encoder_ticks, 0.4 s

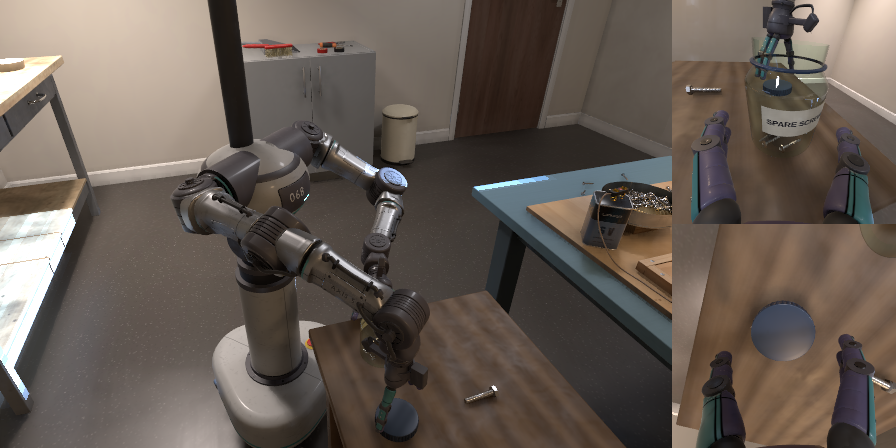R joints 103 18 23 33 -28 -71 -82, 475 -275 705, 4 -1 -100, 19 98 0, 83, tips 0 -50 96, 8 49 97, -8 49 97. L joints 62 20 88 96 -19 16 -6, 372 -116 706, 46 -87 -17, -88 -47 0, 83, tips 0 50 96, 8 -49 97, -8 -49 97. Torso joints 107. Camera 605 -685 1293, -42 74 -53, 87 49 -2
3225,2253,2309,2426,1727,1245,1111,83,0,-50,96,8,49,97,-8,49,97,2754,2274,3054,3138,1834,2232,1975,83,0,50,96,8,-49,97,-8,-49,97,107

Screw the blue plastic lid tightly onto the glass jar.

3173,2250,2311,2409,1732,1282,1106,83,0,-50,96,8,48,97,-8,48,97,2749,2171,3067,2997,1826,2193,1981,83,0,50,96,8,-49,97,-8,-49,97,107
